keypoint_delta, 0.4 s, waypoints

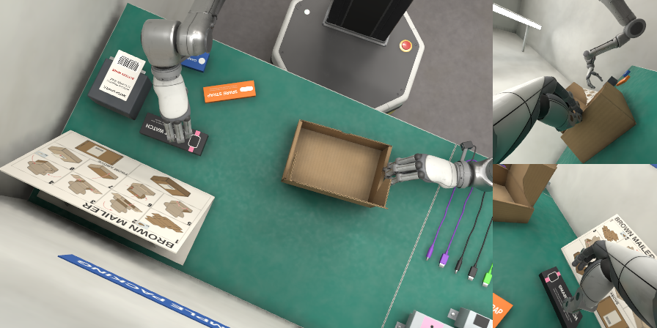R -164 1294 289, -8 99 -12, 18 -11 -98, 70, tips 12 8 134, 25 94 136, 7 94 135, -11 94 131. L 347 1330 160, -80 59 -14, 60 77 -20, 0, tips 18 -47 133, 25 -58 135, 6 -57 134, -11 -55 132. Base. Camera 1414, 0 99 14, 100 0 0

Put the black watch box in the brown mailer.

R481529477536498522480506510t500500500i500500499m500500500r500500500 L500508500500500500500500500t500495499i500505498m500502500r500503500 B500500500
